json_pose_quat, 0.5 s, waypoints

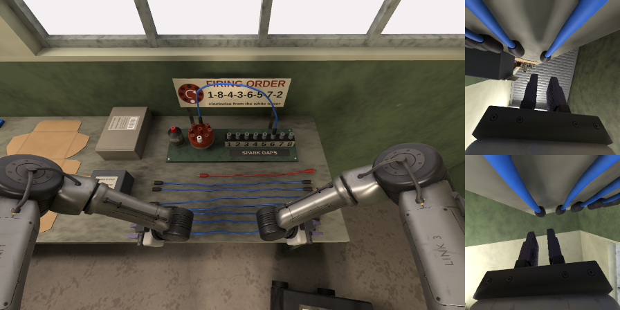R 363 -257 56, 1 -88 -48, 100 1 0, 19. L 358 299 57, 0 87 -49, -100 -1 -1, 19. Base. Head 0 58. Camera 229 0 709, 53 0 -85, 0 -100 0
{"right": {"position": [0.363, -0.257, 0.056], "rotation": [0.362, 0.606, 0.612, -0.356], "gripper": 0.019}, "left": {"position": [0.358, 0.299, 0.057], "rotation": [0.358, -0.613, 0.607, 0.357], "gripper": 0.019}, "base": [0.000, 0.000, 0.000], "head": [-0.001, 1.011]}

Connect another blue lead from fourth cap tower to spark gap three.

{"right": {"position": [0.366, -0.256, 0.024], "rotation": [0.362, 0.606, 0.613, -0.356]}, "left": {"position": [0.361, 0.298, 0.023], "rotation": [0.357, -0.615, 0.604, 0.359]}}
